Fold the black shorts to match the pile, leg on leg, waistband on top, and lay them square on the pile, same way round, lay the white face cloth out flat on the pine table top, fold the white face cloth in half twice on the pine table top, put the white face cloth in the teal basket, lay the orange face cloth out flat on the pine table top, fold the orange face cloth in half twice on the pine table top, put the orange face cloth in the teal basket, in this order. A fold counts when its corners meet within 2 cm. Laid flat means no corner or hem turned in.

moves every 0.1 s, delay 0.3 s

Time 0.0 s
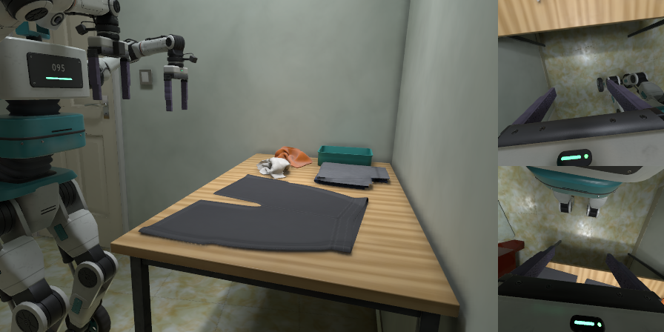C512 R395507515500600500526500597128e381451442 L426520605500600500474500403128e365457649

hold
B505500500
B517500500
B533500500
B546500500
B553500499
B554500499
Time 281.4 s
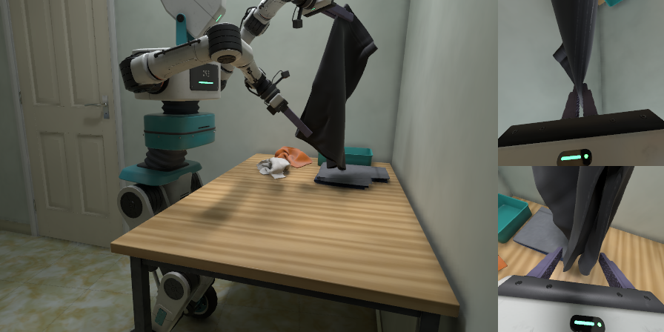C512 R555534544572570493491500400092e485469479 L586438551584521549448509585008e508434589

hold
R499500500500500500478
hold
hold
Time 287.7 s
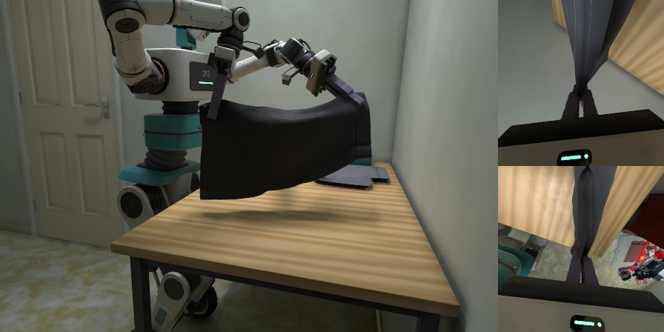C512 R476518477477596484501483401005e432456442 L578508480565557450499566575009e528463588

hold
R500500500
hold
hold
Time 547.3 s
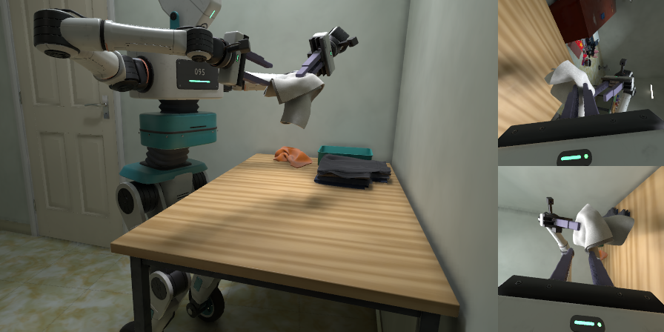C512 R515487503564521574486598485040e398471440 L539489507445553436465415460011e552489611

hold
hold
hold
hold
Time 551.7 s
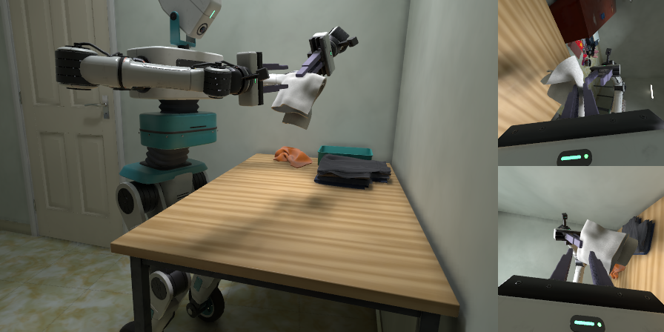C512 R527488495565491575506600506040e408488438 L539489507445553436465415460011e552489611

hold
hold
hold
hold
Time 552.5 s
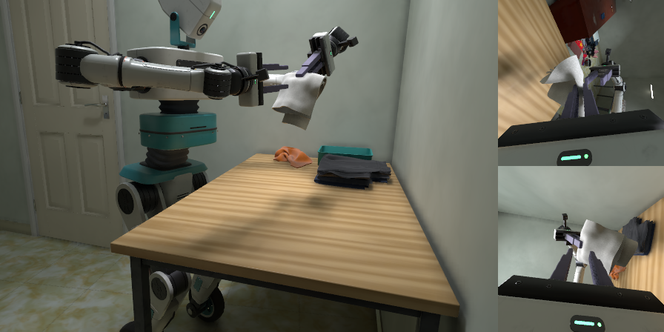C512 R527488495565491575506600506040e408487438 L539489507445553436465415460011e552490611

hold
hold
hold
hold
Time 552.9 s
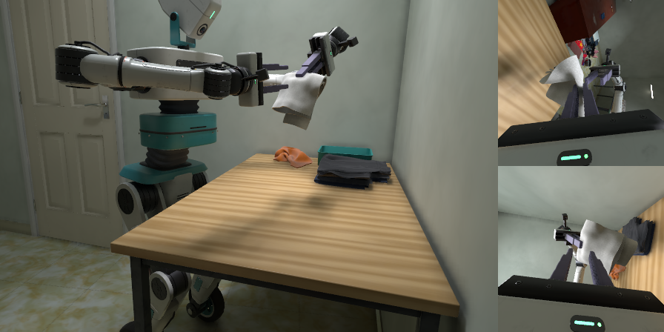C512 R527488495565491575506600506040e408487438 L539489507445553436465415460011e552490611

hold
hold
hold
hold
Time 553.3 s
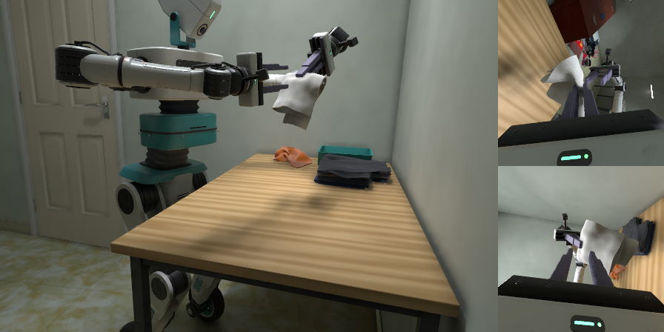C512 R527488495565491575506600506040e408487438 L539489507445553436465415460011e552490611

hold
hold
hold
hold
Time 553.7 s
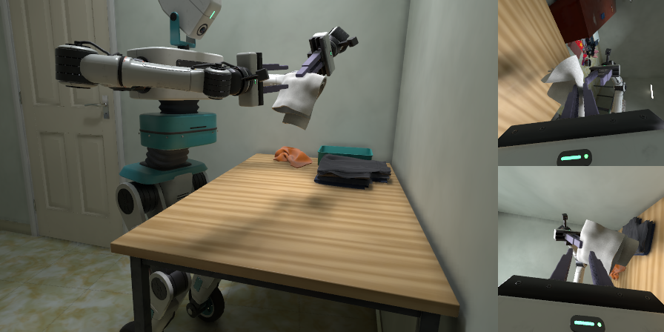C512 R527488495565491575506600506040e408487438 L539489507445553436465415460011e552490611

hold
hold
R499500499
R498501499501500500500 L499498500
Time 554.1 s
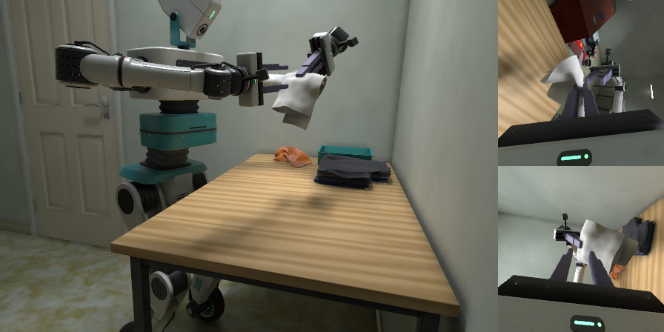C512 R527488495565491575506600506040e408487438 L539489507445553436465415460011e552490611

R495501498502500499500 L499496500501500499500
R492502497503500497500 L500494500503500497500
R489503496504500496503 L500492500504500496500
R486505496506500495500 L499490500506500495500
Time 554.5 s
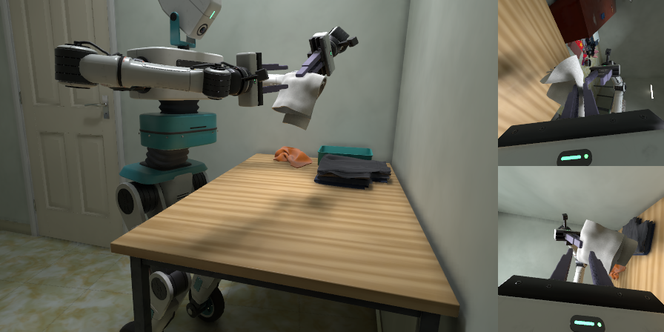C512 R526488495565491575506600507040e407488438 L539489507445553436465415460011e552490611

R484506496507500494500 L499487500507500494500
R484507496508500493500 L500486500508500494500e497474487
R485507496509499493504 L500487499508500493500
R487507498509499493500 L500488499508500493500
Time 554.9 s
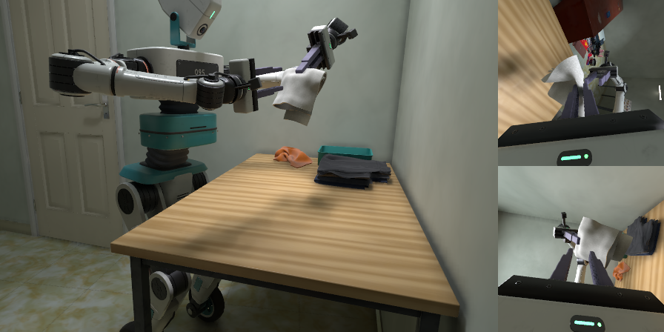C512 R522490493565483574512598513040e403493438 L539486507448560440461420455011e552484608

R490507500509500492500 L500489500508500493500
R492507503509500492500 L499490500507500494500
R494508504509500493500 L499490499506500494500
R495508505508500493500 L499491498506500495500
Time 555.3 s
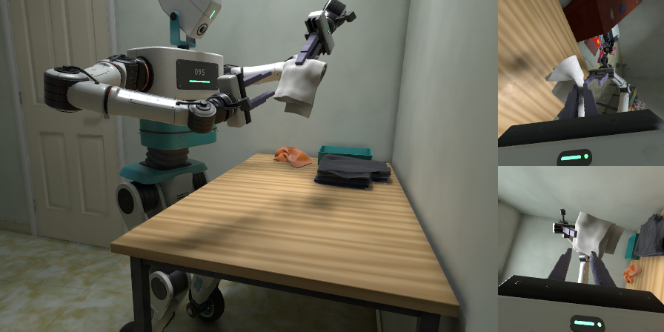C512 R515493492562467571522594525045e400501439 L539480507454572447453430446011e550473602

R496509506508500493500 L499491498506500495500
R497508507509500492500 L499492499506500494500
R497508508509500492500 L499493499506500494500
R498507508508500493500 L498493498506499495500
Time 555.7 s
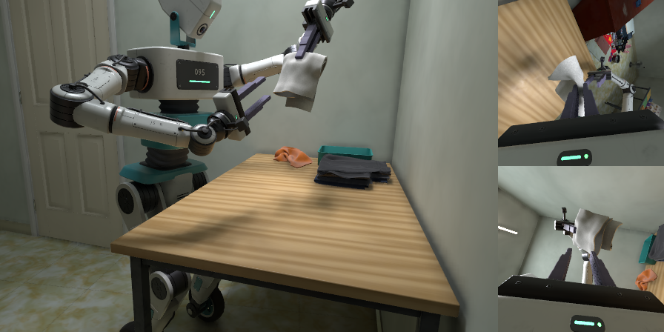C512 R512496494558451566532587537045e401510442 L538476506460580455448440440011e547465595

R499506508508500493500 L498493498506499495500
R500505509509499493500 L499494498506500495500
R500504509509499493500 L499495498506500495500
R501502509509500493500 L499495498506500495500
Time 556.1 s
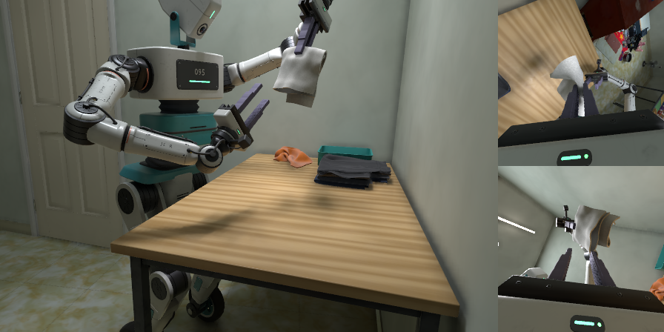C512 R511500497551437558542578547045e406519445 L538472506467587462443450435011e543458589

R502500509509501493500 L498496499505500495500
R503500509508500493500e520515515 L498496499505500495500
R504501510508500493500e521514516 L499496499505500495500
R505500511508500493500 L499497498505500495500
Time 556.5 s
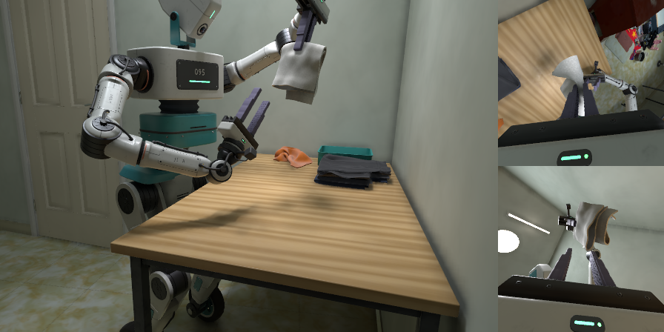C512 R511502500543424549549566557045e413529451 L537470505474592470440460430011e537453583

R505500511508500493500 L499498498505500495500
R505500509507500494500 L499498499505500496500e486489490
R504500508506500496500 L499498500504500497500
R503500506504500497500 L500498500502500498500
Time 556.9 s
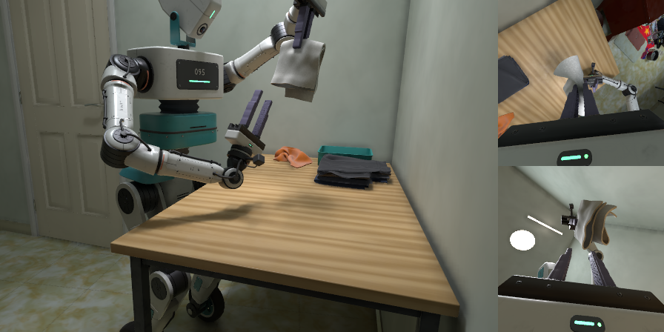C512 R513502505534415539556552564045e421535458 L537469504480595477438470428011e532448578

R503500504502500498500 L500500499501500498500e495495498
L500500500501500499500e496495500
hold
hold
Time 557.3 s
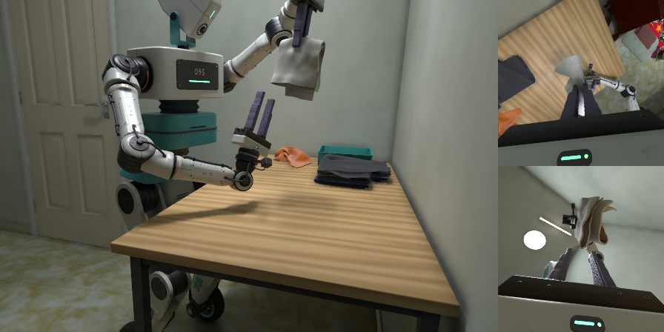C512 R515502508527409532560542569045e428540465 L536468504485597482436477426011e528445575

hold
hold
hold
hold
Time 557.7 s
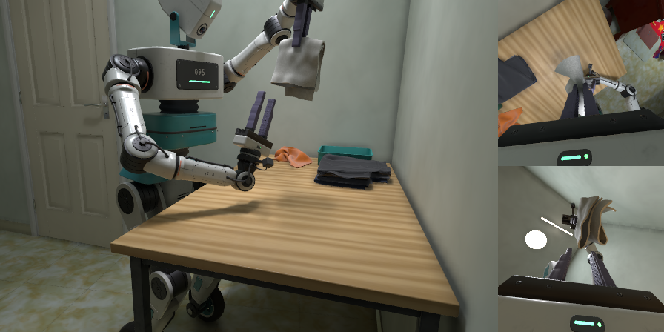C512 R515502509527409531560541569045e429540466 L536468504486597483436478426011e527444575

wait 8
R499499501501500500500
R498497503502500499500
R497495505502500498500
R497493506502500498503
R497492506502500498500
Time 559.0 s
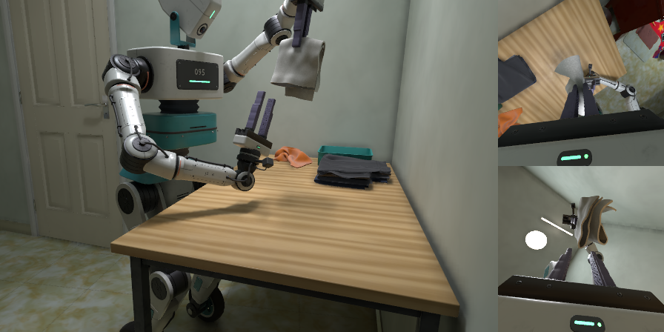C512 R515501509527409530560540569045e429540466 L536468504485597483436478426011e527444575

R497491506503500498504
R498490505503500497500
R499489505503500497500
R500489504503500498500
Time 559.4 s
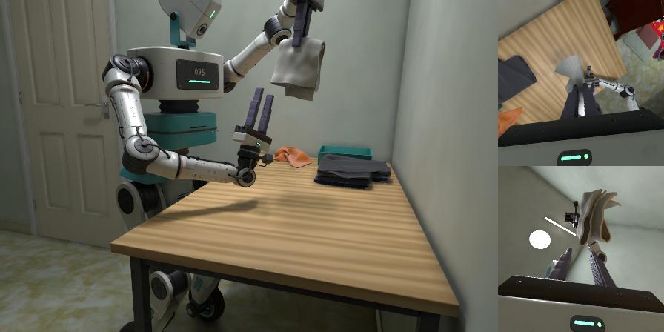C512 R514498511524407527561536570045e429541468 L536468504485597483436478426011e527444575

R501489502503500498500
R501489501
R502488501501500499500e506496499
R503488500502500498500e507496500
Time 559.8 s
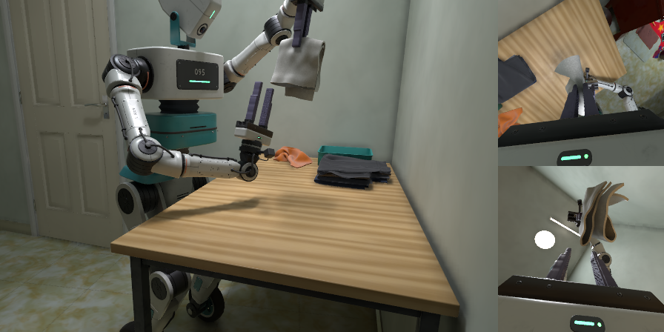C512 R513493513520405523562530572049e431542470 L536468504485597483436478426011e527444575

R504489500502500498500
R506493497
R508496494
R509498493
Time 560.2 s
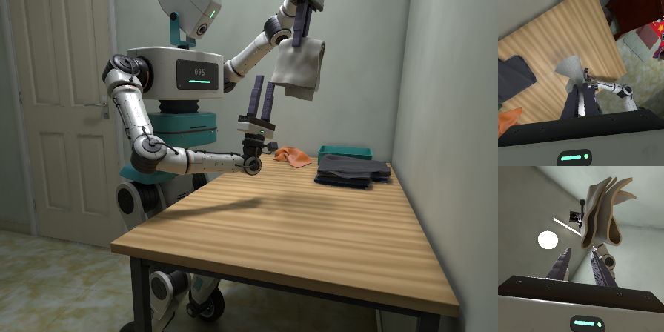C512 R514488514517404520563527573049e434541470 L536468504485597483436478426011e527444575

R509498493
R509499492
R509500492
R509500492
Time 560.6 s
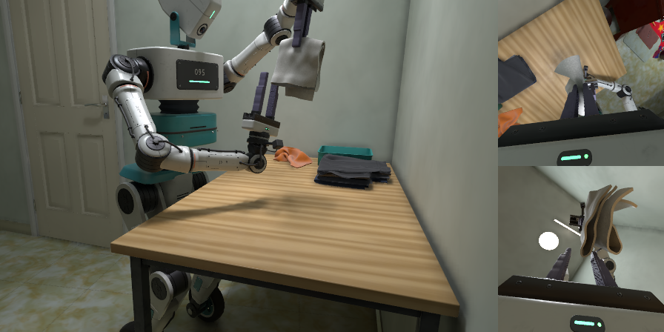C512 R518487511517404520563526573049e437540471 L536468504486597483436478426011e527444575

R509499492
R509499492
R508499493
R509500493
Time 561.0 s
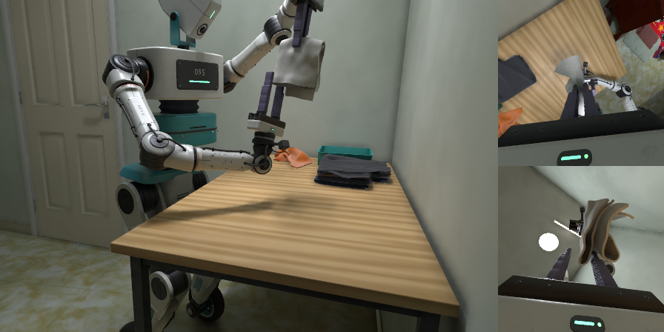C512 R522486508517404520563526573049e439539472 L536468504486597483436478426011e527444575

R509500492
R509500492
R509500493e508494501
R509500493
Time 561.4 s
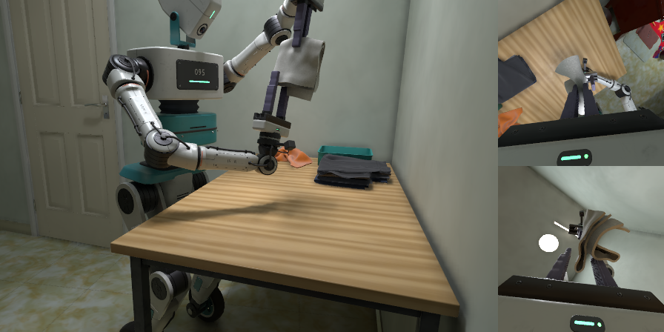C512 R526486504517403520563526573049e442538472 L536468504486597483436478426011e527444575

R508500493
R506500494
R504500497
R502500499
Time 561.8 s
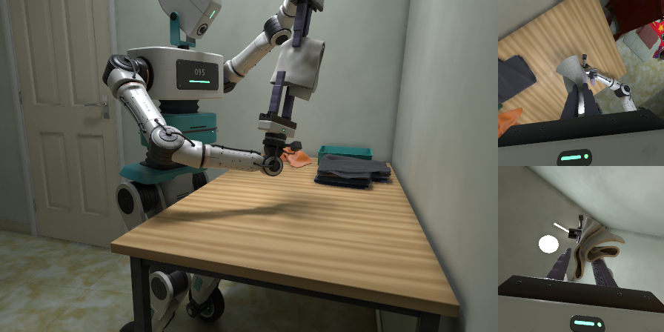C512 R529486501517404520563526573049e446535473 L536468504486597483436478426011e527444575

hold
hold
hold
hold
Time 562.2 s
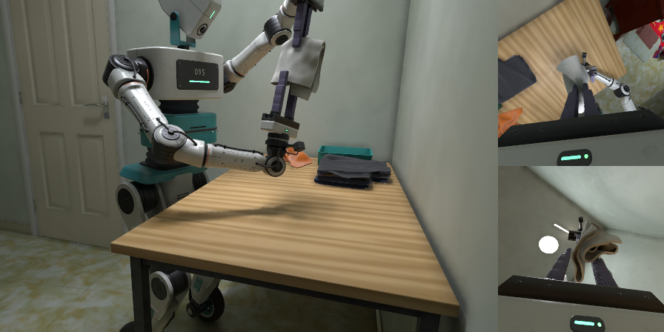C512 R531486500517404520563526573049e447535474 L536468504485597483436478426011e527444575

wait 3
R499501501
R498503502
R496507503
R494509504
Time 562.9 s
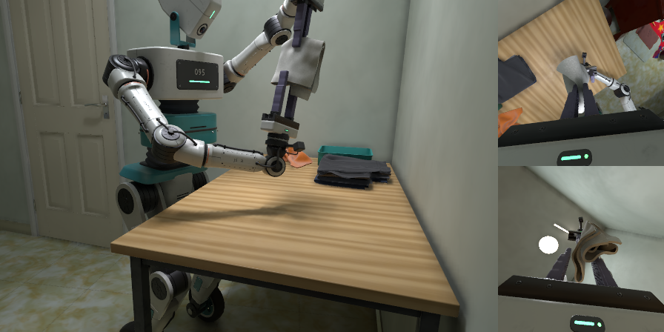C512 R531486500517404520563526573049e447535474 L536468504485597483436478426011e527444575

R493510504
R493510504
R493511503
R494512502
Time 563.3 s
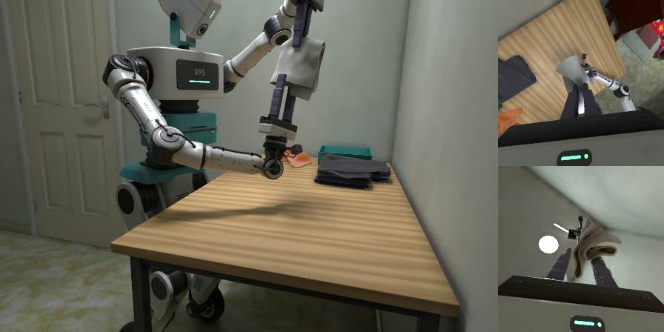C512 R529489501517404520563526573049e446536474 L536468504485597483436478426011e527444575

R495512501
R496513501
R496513500
R496512500
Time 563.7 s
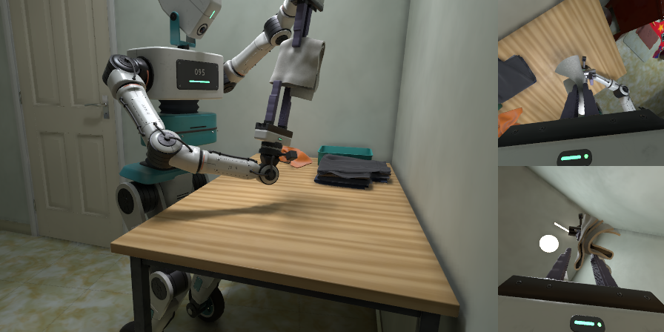C512 R526494502517404520563526573049e444539475 L536468504485597483436478426011e527444575

R496512500
R495512499
R494508496e497500498
R492503493e495499493
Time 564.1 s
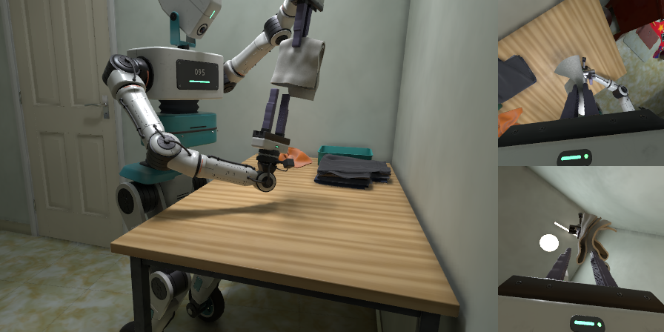C512 R525499502517404520563526573049e443540476 L536468504486597483436478426011e527444575

R492499492e493499492
R493497492e493499492
R496492495
R498490498
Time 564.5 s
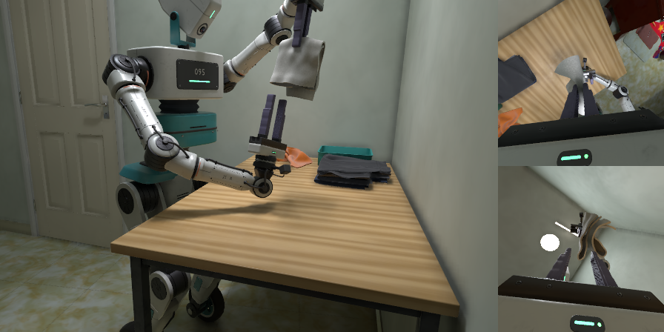C512 R522503501517404520563526573049e441541476 L536468504486597483436478426011e527444575

R499490500
R500494500
R500497499
R500499500
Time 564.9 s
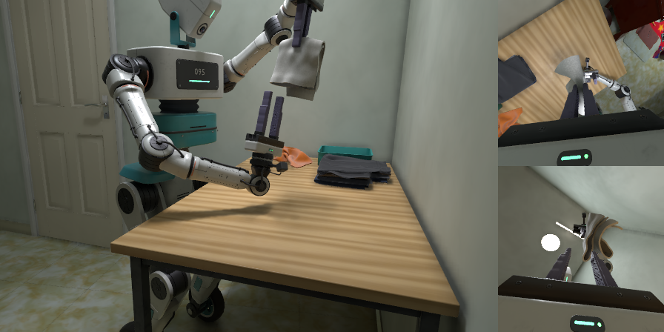C512 R520500499517404520563526573049e438540473 L536468504485597483436478426011e527444575

hold
hold
hold
hold
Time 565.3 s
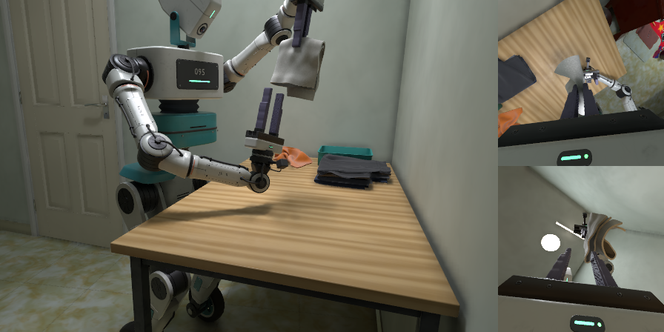C512 R520498499517404520563526573049e438540472 L536468504485597483436478426011e527444575

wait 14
R502500500
R503499500
R505498500
R507499501
R507499502
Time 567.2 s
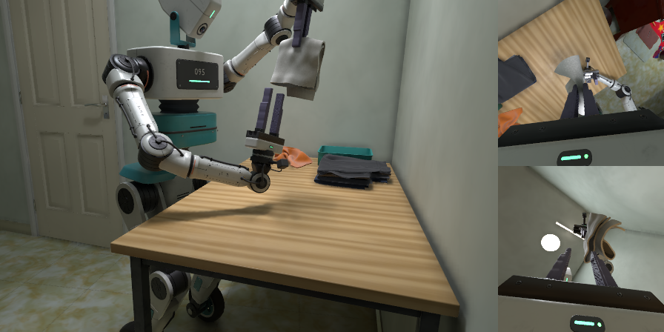C512 R520498499517404520563526573049e438540472 L536468504486597483436478426011e527444575

R507498503
R508498503
R508498504
R507498505
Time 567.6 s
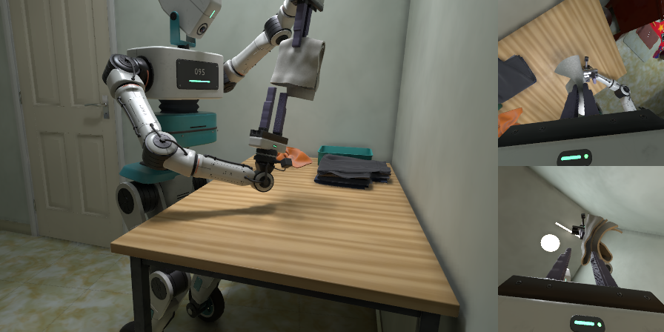C512 R523497499517403520563526573049e441539474 L536468504486597483436478426011e527444575

R506498505
R505497504
R504496503
R503494502
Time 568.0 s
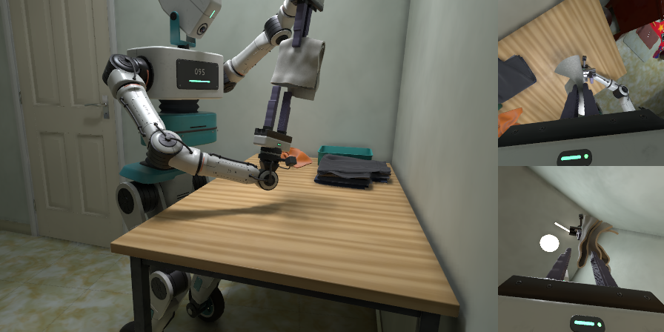C512 R526497501517403520563526573049e444539476 L536468504486597483436478426011e527444575

R502492501
R502492500
R502492499
R502492499
